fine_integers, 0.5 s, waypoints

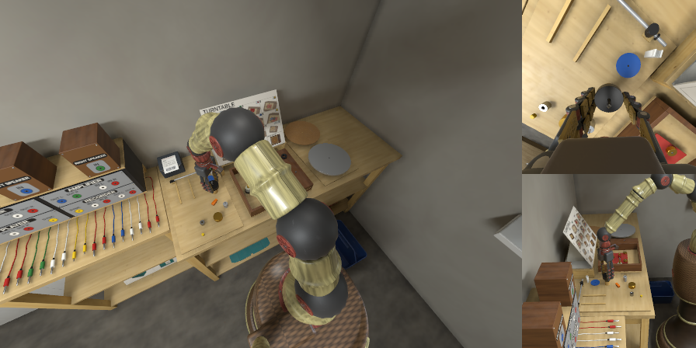R 638 172 84, 0 0 -100, 68 -73 0, 56. Base. Camera 48 165 899, 54 -24 -80, -41 -91 1
63817,17177,8382,29222,11442,-19,5575,0,0,0

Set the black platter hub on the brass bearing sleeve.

61400,8339,13258,29291,11460,-104,4610,43,-39,-1
